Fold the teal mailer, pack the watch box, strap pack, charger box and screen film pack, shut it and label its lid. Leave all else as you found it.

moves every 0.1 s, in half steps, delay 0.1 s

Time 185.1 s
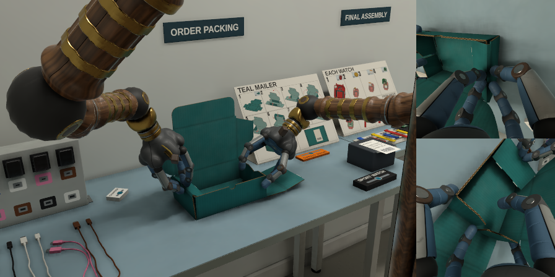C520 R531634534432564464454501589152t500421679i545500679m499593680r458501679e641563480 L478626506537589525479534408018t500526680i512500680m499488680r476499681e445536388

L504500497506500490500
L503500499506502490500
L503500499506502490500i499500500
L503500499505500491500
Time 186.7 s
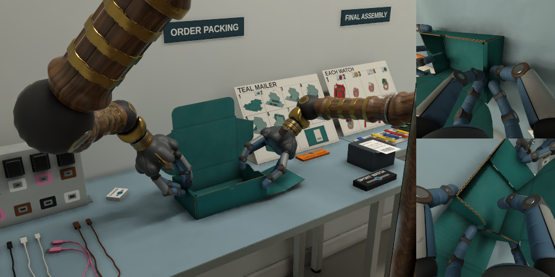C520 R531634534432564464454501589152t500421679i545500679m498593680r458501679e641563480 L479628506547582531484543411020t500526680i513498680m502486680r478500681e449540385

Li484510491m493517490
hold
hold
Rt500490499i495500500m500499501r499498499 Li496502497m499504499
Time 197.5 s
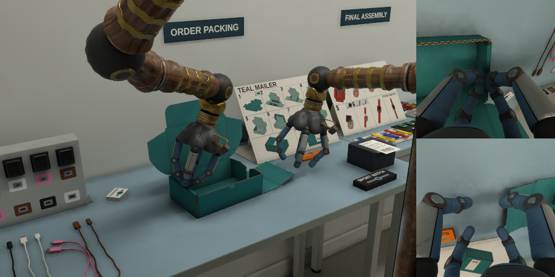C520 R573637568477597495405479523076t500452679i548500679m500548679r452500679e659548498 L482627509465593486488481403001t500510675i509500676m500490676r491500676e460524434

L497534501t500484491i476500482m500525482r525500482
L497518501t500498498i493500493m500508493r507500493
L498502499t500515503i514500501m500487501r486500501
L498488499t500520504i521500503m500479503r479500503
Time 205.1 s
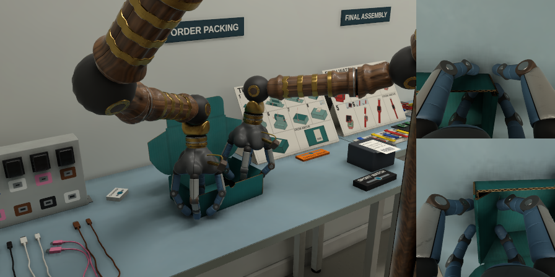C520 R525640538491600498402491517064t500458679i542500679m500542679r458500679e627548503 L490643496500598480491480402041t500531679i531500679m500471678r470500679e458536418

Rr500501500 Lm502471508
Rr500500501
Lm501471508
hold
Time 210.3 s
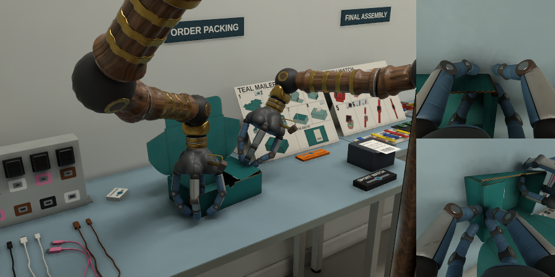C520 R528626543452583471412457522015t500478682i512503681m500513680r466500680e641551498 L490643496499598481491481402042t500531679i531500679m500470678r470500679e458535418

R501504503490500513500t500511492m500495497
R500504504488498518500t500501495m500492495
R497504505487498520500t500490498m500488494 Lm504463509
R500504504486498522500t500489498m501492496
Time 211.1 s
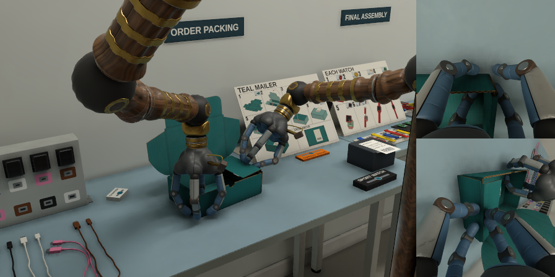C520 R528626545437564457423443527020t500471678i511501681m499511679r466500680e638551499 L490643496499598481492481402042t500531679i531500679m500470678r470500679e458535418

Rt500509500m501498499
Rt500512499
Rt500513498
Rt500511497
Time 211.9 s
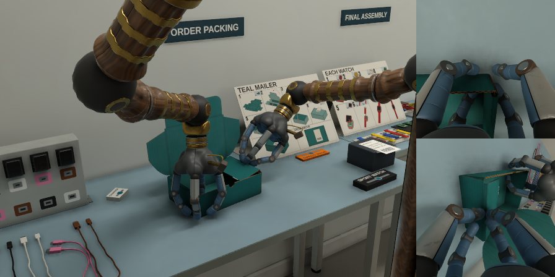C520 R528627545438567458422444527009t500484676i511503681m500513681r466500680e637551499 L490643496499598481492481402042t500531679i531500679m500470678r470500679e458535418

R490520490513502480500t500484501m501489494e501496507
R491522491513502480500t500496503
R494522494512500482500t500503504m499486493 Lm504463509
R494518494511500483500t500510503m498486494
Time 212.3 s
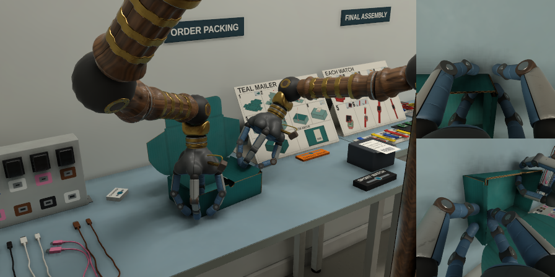C520 R526630544448579466414453522023t500471679i513504682m501514680r466500680e638551500 L490643496499598481492481402042t500531679i531500679m500470678r470500679e458535418

R496516495509502489500t500511501m497487494r501500500
Rt500513499m495486493
R498514495501502498500t500516496m492483491
Rt500517492m490482490
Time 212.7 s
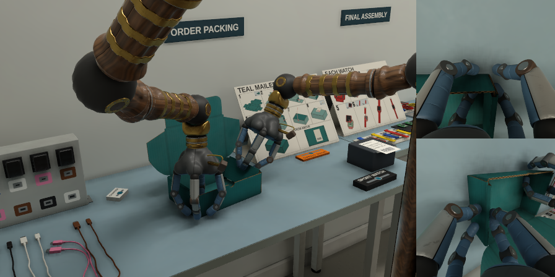C520 R527631544452583470412457520020t500476683i514505683m503515682r466500680e638550500 L490643496499598481492481402042t500531679i531500679m500470678r470500679e458535418

hold
Rt500495497m496492496
Rt500490498 Lm505463509
R496512495499502497500t500506497i492494496m497494497r506500499
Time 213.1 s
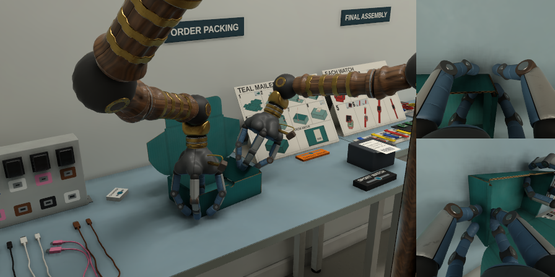C520 R527631544453583470412457519020t500476680i515505683m503515682r467500680e638550500 L490643496499598481492481402042t500531679i531500679m500470678r470500679e458535418

R498514495506502490500t500502499r507500499
R500514496511502483500t500502499i493496497r507500499 Lm504464509
R498516495513502480500r506500499
R497518496515504476500t500505499i490496495m498491496r503501499
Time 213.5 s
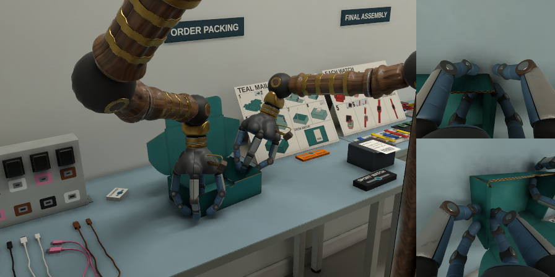C520 R526632543459588475409463518022t500475679i514504682m502516682r473499679e638550501 L490643496499598481492481402042t500531679i531500679m500470678r470500679e458535418

R497516496519502474500t500517492i470496481m498472483r521501489
R499514497519502474500t500528484i454496464m497457467r535501477e476484523 Lm503464509
R497514496520502472500t500532478i447496453m498449456r541501469
R497512498520502472500i449496454m499450456r534505474
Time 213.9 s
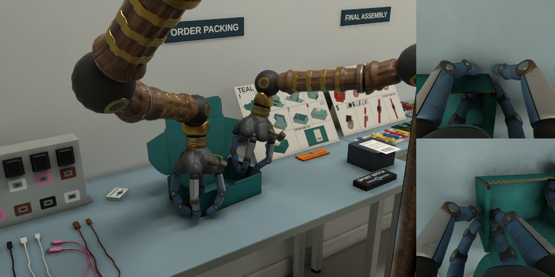C520 R526634543476596488404478515014t500480677i511504681m501514680r483495674e634548504 L490643496499598481492481402042t500531679i531500679m500470678r470500679e458535418

R497510498518502476500t500528481i452497456m501452458r526510481
R498508499515504476500i453497457m503453459r523512483
R497508501514504478500m504453459r523513484
R497508501512504482500
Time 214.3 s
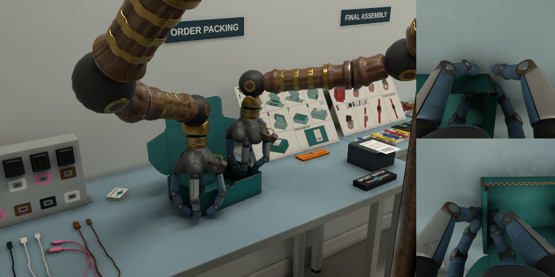C520 R526635543495600502401495514012t500481677i508503679m499512679r487493672e626544508 L490643496499598481491481402042t500531679i531500679m500470678r470500679e458535418

R499506502509504489500m505453459r522514485
hold
Ri453497457m506453459r521515485 Lm503465509
hold
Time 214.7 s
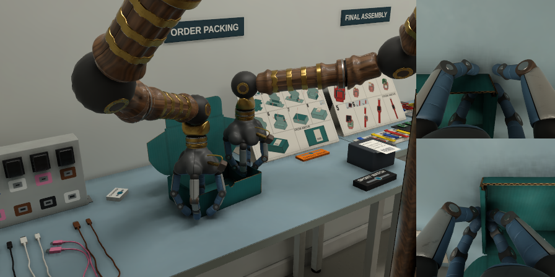C520 R525635543499600505401499514012t500480677i508502679m499512679r487493672e623543509 L490643496499598481491481402042t500531679i531500679m500470678r470500679e458535418

R501506503501502498500t500496500i482499487m503482487r492501500
Rt500493500i508500501m500508501r492502500
Rt500492500r492503500
Ri508501501m500508501r492505500
Rt500500501i508499500m499508500r492502499 Lm503465509
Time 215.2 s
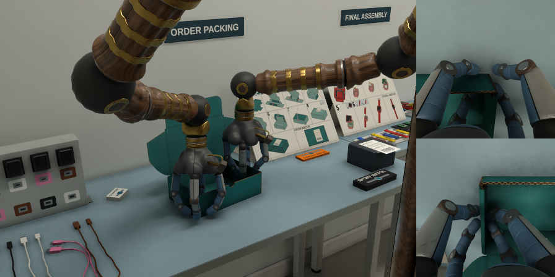C520 R525635543500600506401499514022t500474677i513503679m500516679r480494672e623543509 L490643496500598481491481402042t500531679i531500679m500470678r470500679e458535418

Rt500504500i508498500m498508500r490499500
hold
hold
hold
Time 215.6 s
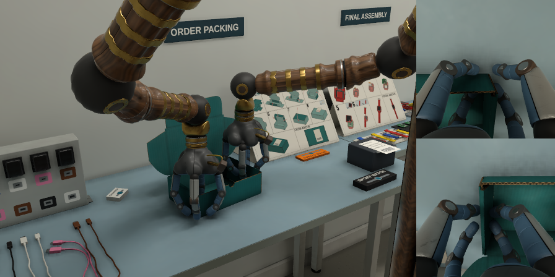C520 R525635543500600506401499515030t500475677i522503680m500525679r471495672e623543509 L490643496500598481491481402042t500531679i531500679m500470678r470500679e458535418

hold
R504496500492500510500t500501502i498497499m501499500r491506507 L505522496
R508490502487500520500t500506502r497506507 L505526496m502465509
R509484505482498524500t500497501r501505505
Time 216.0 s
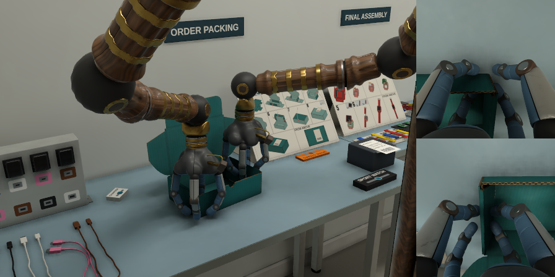C520 R525635543498600504401497515031t500476678i523503680m500526679r467495673e624544508 L490643496500598481491481402041t500531679i531500679m500470678r470500679e458535418

R509480505480498528500r509501501e541508493 L503524495
R506480506479498530500r512500500
R506480506479498530500r512500500
R507482504479498530500r512500500
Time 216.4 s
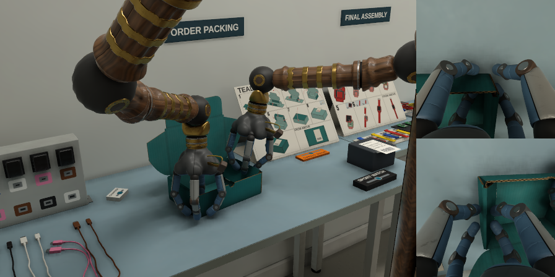C520 R526631543478597490403480516033t500473679i524502680m501526679r471500679e634546505 L490644496500598482491482402040t500531679i531500679m500472677r470500679e458535418

R507484504478498531500t500501499i496498498m499497499r504500499 L502522492
R505486503476498530500t500513494i480499489m499480490r517501489 L502516492
R505488503480498528500i482499490m500482490r515501489 L504512493
R502492501489498517500t500505498i491499496m500492496r506501495 L503512495
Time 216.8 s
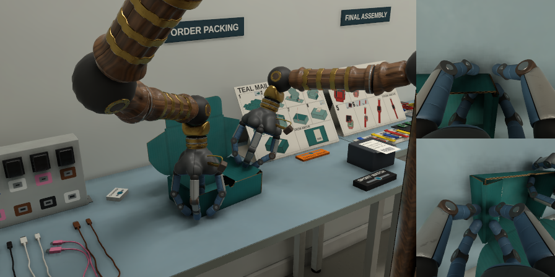C520 R527627544456585472411460520016t500480676i515501675m500515675r482498676e640550500 L490643496499598481491481402041t500531679i531500679m500471677r470500679e458535418

Rt500497502i501499501m500504502r498502501
R499500497499500502500i502500502 Lm503464509
Rt500498502i500501501m501502502r498501502
Rt500499501i498500500m501498500r501501501
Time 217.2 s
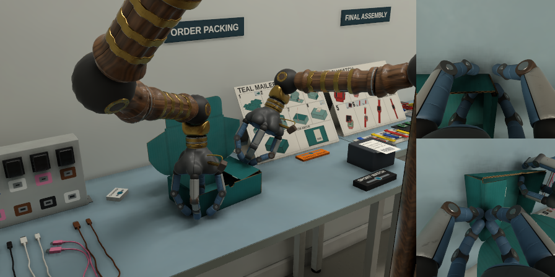C520 R527626544451582469413456521013t500482675i512500675m499515674r484499674e640550500 L490643496500598481491481402042t500531679i531500679m500470678r470500679e458535418

Rt500501500i496500498m500496499r503500499
Rt500502499i495500497m500495497r504500498
R499508497t500503499i494500497m500494498r505500498
R499514497t500501500i496500499m500497499r502500499
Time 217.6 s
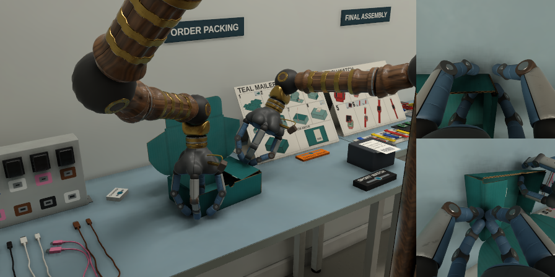C520 R527626544451582469413456521011t500482675i511500675m499513674r486500674e640550500 L490643496499598481491481402042t500531679i531500679m500470678r470500679e458535418

R497520498t500498502i500499501m501501502r497500502
R497526498m500501501
R496524495t500498501i498498499r496500503
R497518494t500500499i495497497m498497498r495499504
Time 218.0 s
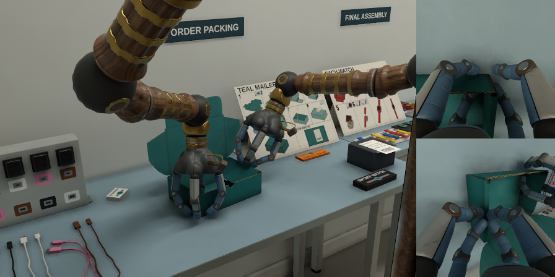C520 R527628545451581469413455521014t500481677i515503677m502515677r491501671e639550500 L490643496499598481491481402042t500531679i531500679m500469678r470500679e458535418

Rt500501499i494497497r495499504
Rt500502499i493497496m498495497r496499504
Rt500502499i492497495m498494496r497499503
Rt500503499i491497495m498493496r498499503
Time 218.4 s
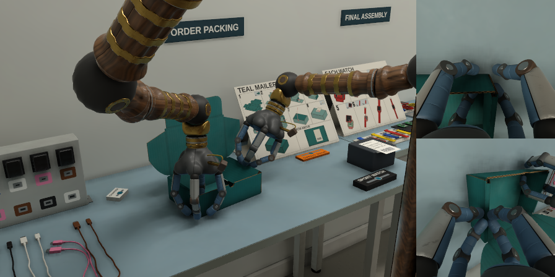C520 R527628545450581469413455521013t500483676i515503677m502516676r491501670e639550500 L490643496499598481491481402042t500531679i531500679m500470678r470500679e458535418

Ri489497494m498492495r499499502
Rt500503499i488497494m497491495r499499502
Rt500502498i487497493m497490494r500499501
Rt500503498i486497492m497489493r501499500
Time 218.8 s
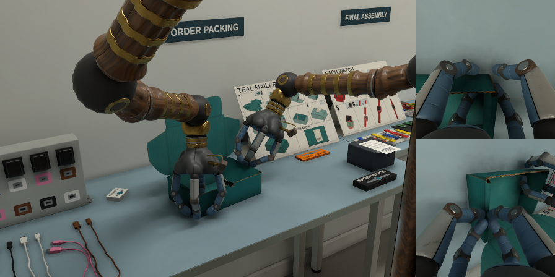C520 R527629545450581469413455521011t500485675i515503677m503515676r491501670e639550500 L490643496499598481491481402042t500531679i531500679m500470678r470500679e458535418

Rt500504498i485497492m498487493r502499500
Ri484497491m498487492r502499500
Rt500502499i488496494m498490495r499499502
Rt500490506i492496496m498494497r489500505 Lm504465509
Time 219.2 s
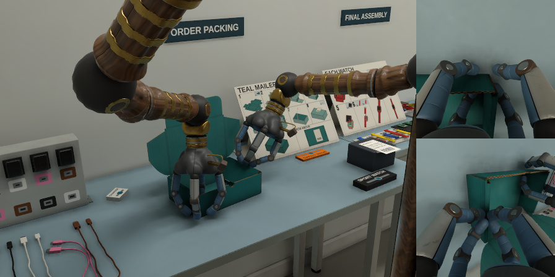C520 R527629545451581469413455521010t500485674i514504676m502515676r493501669e639550500 L490643496499598481491481402042t500531679i531500679m500470678r470500679e458535418

Rt500483509r492500501
Rt500478511
Rt500493503r492501500
Rt500505497r492501500
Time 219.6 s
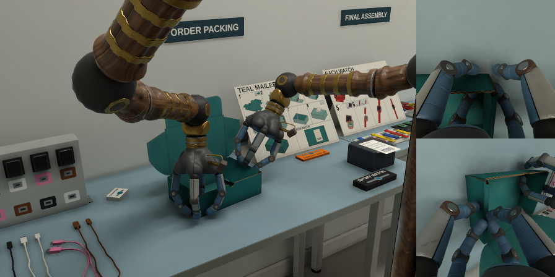C520 R527629544451581469413455521028t500466684i512503675m500514675r489501667e639551500 L490643496499598481491481402042t500531679i531500679m500469678r470500679e458535418

Rt500511495r491502501
Ri495498498r489502503
hold
Rt500507497r487498507
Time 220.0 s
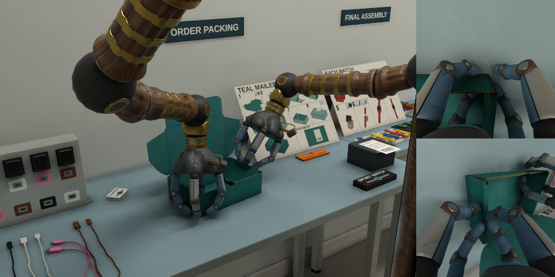C520 R527629544451581469413455521020t500474681i512503675m500514675r480503668e639551500 L490643496499598481491481402042t500531679i531500679m500469678r470500679e458535418

Rt500509495r488497507
Rt500511494r489496507
Rt500512493r499499502
Rr504501499 Lm503466509
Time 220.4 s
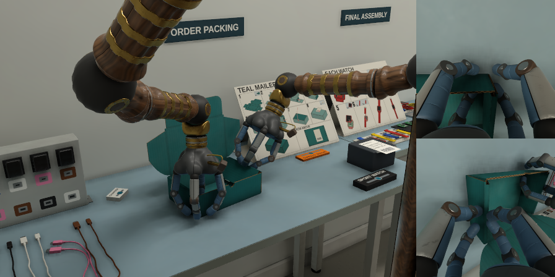C520 R527629544451581469413455521016t500480677i513504676m501515676r468499675e639550500 L490643496499598481491481402042t500531679i531500679m500469678r470500679e458535418

Rt500508496r505502498
hold
R497518496e494496506
R496526495
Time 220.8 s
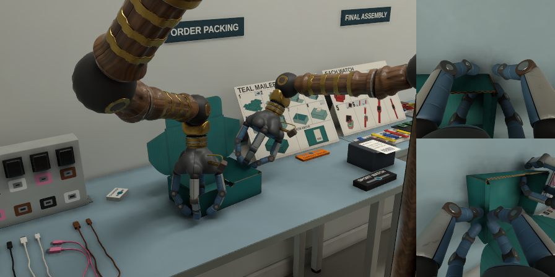C520 R527629544451581469413455521014t500482677i513504676m502516676r473501674e639550500 L490643496499598481491481402042t500531679i531500679m500470678r470500679e458535418

R496532495
R494534494t500494504r501500500
R495532493t500488507
Rt500482509r501500499
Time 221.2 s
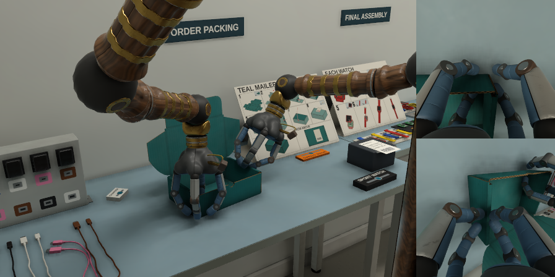C520 R527631544451581469413455521016t500482676i516507677m505518677r473501674e639550501 L490643496499598481491481402043t500531679i531500679m499469679r470500679e458535418

Rt500483507
R498514495t500491503
Rt500504498r501502500 Lm503464509
Rt500527488i490495494m496491495r502501501
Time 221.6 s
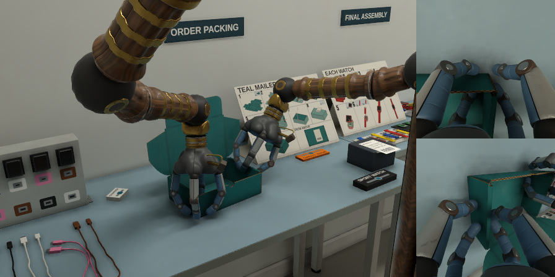C520 R526633544451582469413456521033t500464684i515505677m504517676r473499673e638550500 L490643496500598481491481402042t500531679i531500679m501470678r470500679e458535418

R503510499t500538480i474495482m497475483r519501492
R501510498t500544472i460495466m497460467r534500479
R499510497t500539475i458492465m496457465r530501480 Lm503464508
R497510496498502499500i457491464m495456464r520504487
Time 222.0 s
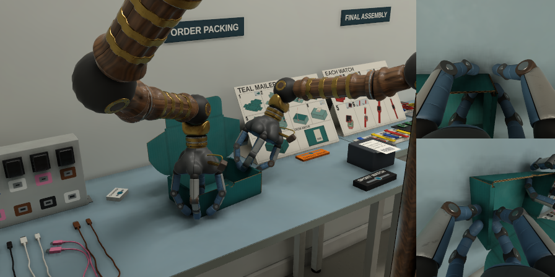C520 R527633544452582469412456520023t500476680i515508677m505518677r487495667e638550500 L490643496499598481491481402042t500531679i531500679m500470679r470500679e458535418

R497510496498504499500t500534478i459490467m495458467r508509497
R497512496501504498500i459490466r504511499 Lm503463508
R496514495503504495500m496458466r503513500
R496516495506504490500t500534477i459491467m495459468r511506494
